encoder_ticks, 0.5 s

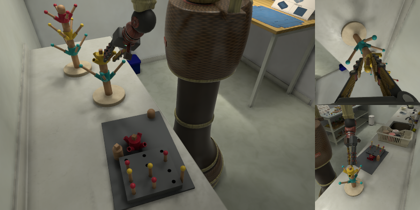R joints -43 24 47 104 -86 45 -148, 462 136 247, 49 -51 -71, 87 22 45, 29. Torso joints 534. Base. Camera 385 1003 697, -11 -75 -65, -99 15 -1
1558,2323,2580,3226,1068,2561,365,29,534,0,0,2048

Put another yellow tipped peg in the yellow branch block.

1509,2285,2553,3268,1133,2568,343,29,534,0,0,2048
